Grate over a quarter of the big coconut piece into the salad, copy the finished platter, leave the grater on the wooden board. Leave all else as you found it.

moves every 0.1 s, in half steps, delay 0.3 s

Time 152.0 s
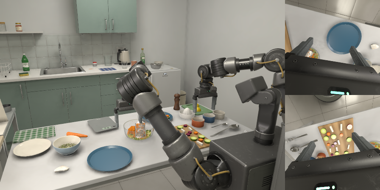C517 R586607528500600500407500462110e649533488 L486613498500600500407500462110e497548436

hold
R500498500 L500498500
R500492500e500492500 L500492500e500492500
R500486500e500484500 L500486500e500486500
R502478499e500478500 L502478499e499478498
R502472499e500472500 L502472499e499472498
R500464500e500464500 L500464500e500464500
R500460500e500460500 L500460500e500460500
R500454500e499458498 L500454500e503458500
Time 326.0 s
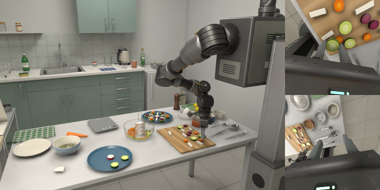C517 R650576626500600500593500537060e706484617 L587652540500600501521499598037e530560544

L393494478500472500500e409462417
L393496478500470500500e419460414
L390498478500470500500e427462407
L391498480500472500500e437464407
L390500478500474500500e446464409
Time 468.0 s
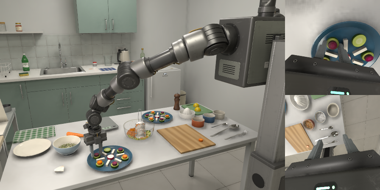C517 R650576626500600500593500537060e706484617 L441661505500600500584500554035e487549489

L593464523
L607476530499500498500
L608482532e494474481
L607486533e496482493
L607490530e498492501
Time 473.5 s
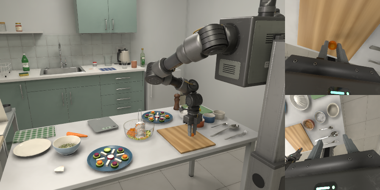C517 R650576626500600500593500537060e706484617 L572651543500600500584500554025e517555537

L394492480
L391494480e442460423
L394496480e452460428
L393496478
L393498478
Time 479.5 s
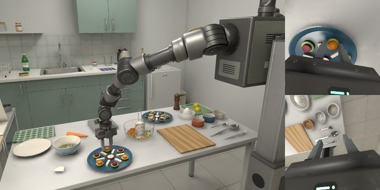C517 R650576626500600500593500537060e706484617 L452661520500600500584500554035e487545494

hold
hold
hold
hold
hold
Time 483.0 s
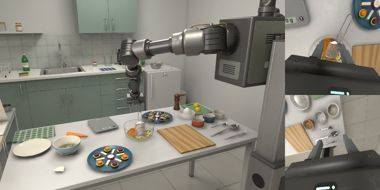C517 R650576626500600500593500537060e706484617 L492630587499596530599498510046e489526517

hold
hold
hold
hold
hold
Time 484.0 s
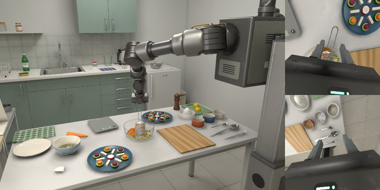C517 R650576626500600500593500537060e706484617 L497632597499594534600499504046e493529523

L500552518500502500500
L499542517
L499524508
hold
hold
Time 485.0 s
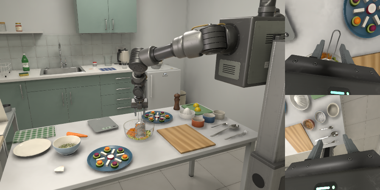C517 R650575626500600500593500537060e706484617 L497642600500594534600499503046e499537528

hold
hold
hold
hold
hold
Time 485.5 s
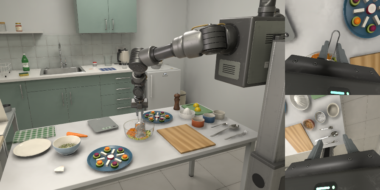C517 R650576626500600500593500537060e706484617 L496642600500594534600499503023e499537528

hold
hold
hold
hold
hold
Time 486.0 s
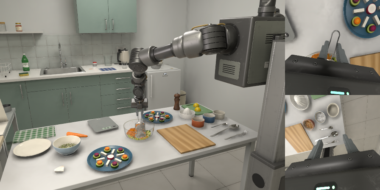C517 R650576626500600500593500537060e706484617 L497642600500594534600499503023e499537528

hold
hold
hold
hold
hold
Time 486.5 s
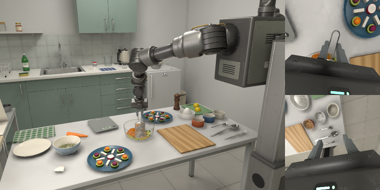C517 R650576626500600500593500537060e706484617 L496642600500594534600499503023e499537528

hold
hold
hold
hold
hold
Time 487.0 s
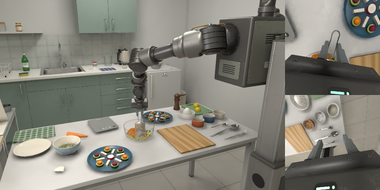C517 R650576626500600500593500537060e706484617 L497642600500594534600499503023e499537528

hold
hold
hold
hold
hold
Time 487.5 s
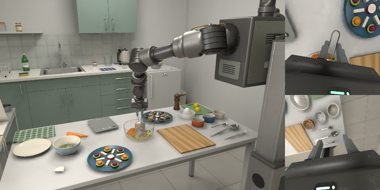C517 R650576626500600500593500537060e706484617 L497642600500594534600499503023e499537528

hold
hold
hold
hold
hold
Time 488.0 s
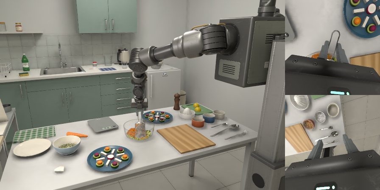C517 R650576626500600500593500537060e706484617 L497642600500594534600499503023e499537528

hold
hold
hold
hold
hold
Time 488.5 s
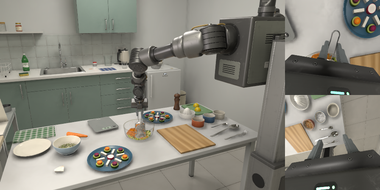C517 R650576626500600500593500537060e706484617 L497642600500594534600499503023e499537528

hold
hold
hold
hold
hold
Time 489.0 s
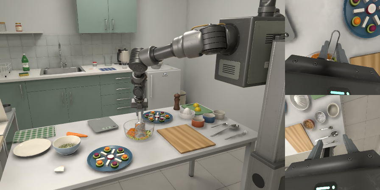C517 R650576626500600500593500537060e706484617 L497642600500594534600499503023e499537528

hold
hold
hold
hold
hold
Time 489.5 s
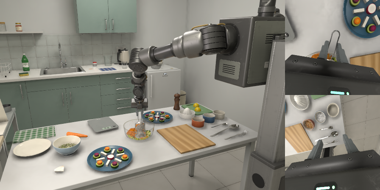C517 R650576626500600500593500537060e706484617 L497642600500594534600499503023e499537528

hold
hold
hold
hold
L500478500
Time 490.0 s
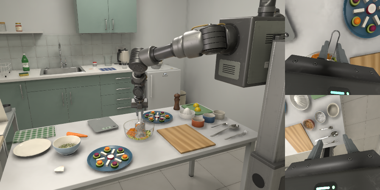C517 R650576626500600500593500537060e706484617 L497642600500594534600499503023e499537528

L501454502
L501430504
L504416505500498500500
L521422497494494500500
L545446485487488498500
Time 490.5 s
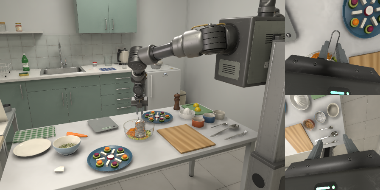C517 R650576626500600500593500537060e706484617 L497637601499594534600500503023e497534527

L573486472480482496500e514480525
L591522459475478495500e527502538
L599540453473476496500
L600544451473474496500
L595548454475476495500
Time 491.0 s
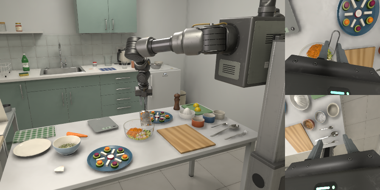C517 R650576626500600500593500537060e706484617 L505622598498596527599498511023e495523528

L590556455476478494500
L587562457479482494500
L584570460482484494500
L578576462484486493500
L569578467486488493500
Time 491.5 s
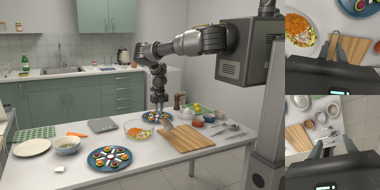C517 R650576626500600500593500537060e706484617 L531635585499600504594500534023e506532539

L555570475490490495500
L538556483493492495500
L519544492
L507536496
L502520499
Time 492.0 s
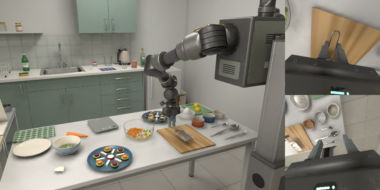C517 R650576626500600500593500537060e706484617 L551654576505599490589500545023e519548544

L499506498
hold
hold
L500500500
L500500500500500500519
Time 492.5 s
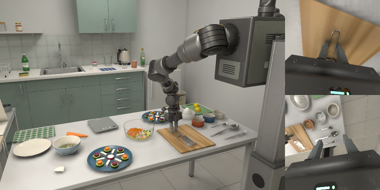C517 R650576626500600500593500537060e706484617 L553662575506599489588500547023e523554544

hold
hold
hold
hold
hold
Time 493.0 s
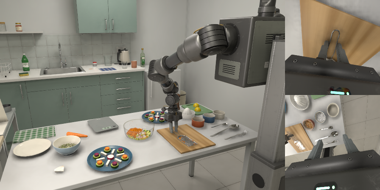C517 R650576626500600500593500537060e706484617 L553662575506599489588500547032e523554544

L498488501
L498460504
L497434503e472452508
L499418496e466446503
L501412486e462448495
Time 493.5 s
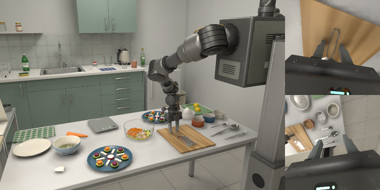C517 R650576626500600500593500537060e706484617 L553662575506599489588500547042e523553544

L503412479e462448493
L505412475
L506412474
L505418475
L505428478e480442498
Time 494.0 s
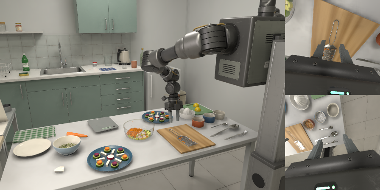C517 R650576626500600500593500537060e706484617 L553640573506599489588500547042e513540543

L503450485e494448508
L502476493
hold
L500500500
hold
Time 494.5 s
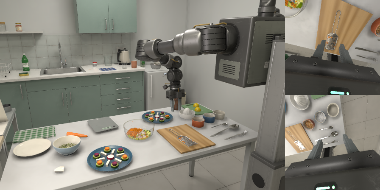C517 R650576626500600500593500537060e706484617 L554620567506599489588500547042e507525542

hold
hold
hold
hold
hold
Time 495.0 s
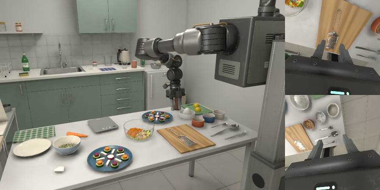C517 R650576626500600500593500537060e706484617 L554620567506599489588500547042e507525542

hold
hold
hold
hold
hold
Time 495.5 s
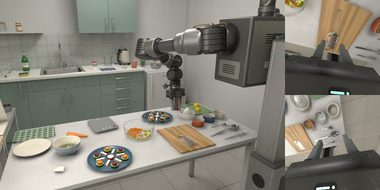C517 R650576626500600500593500537060e706484617 L554620567506599489588500547042e507525542

hold
hold
hold
hold
hold
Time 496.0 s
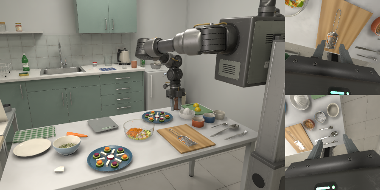C517 R650576626500600500593500537060e706484617 L554620567506599489588500547042e507525542

hold
hold
hold
hold
hold
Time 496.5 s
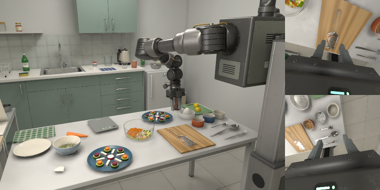C517 R650576626500600500593500537060e706484617 L554620567506599489588500547042e507525542

hold
hold
hold
hold
hold
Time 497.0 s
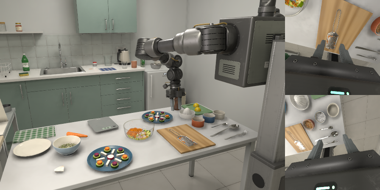C517 R650576626500600500593500537060e706484617 L554620567506599489588500547042e507525542

hold
hold
hold
hold
hold
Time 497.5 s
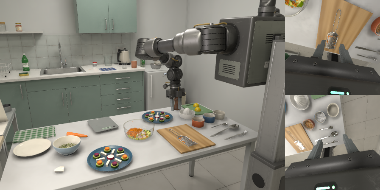C517 R650576626500600500593500537060e706484617 L554620567506599489588500547042e507525542

hold
hold
hold
hold
hold
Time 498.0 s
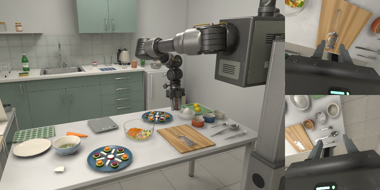C517 R650576626500600500593500537060e706484617 L554620567506599489588500547042e507525542

hold
hold
hold
hold
hold
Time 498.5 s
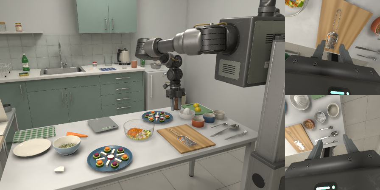C517 R650576626500600500593500537060e706484617 L554620567506599489588500547042e507525542

hold
hold
hold
hold
hold
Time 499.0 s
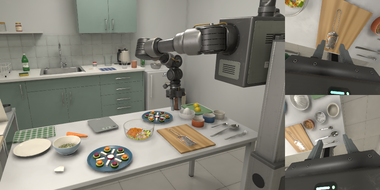C517 R650576626500600500593500537060e706484617 L554620567506599489588500547042e507525542

hold
hold
hold
hold
hold
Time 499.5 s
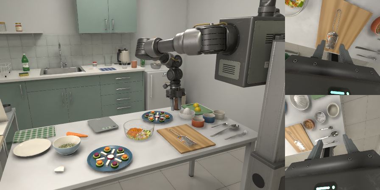C517 R650576626500600500593500537060e706484617 L554620567506599489588500547042e507525542

hold
hold
hold
hold
hold
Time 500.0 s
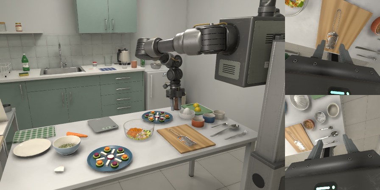C517 R650576626500600500593500537060e706484617 L554620567506599489588500547042e507525542

hold
hold
hold
hold
hold
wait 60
done
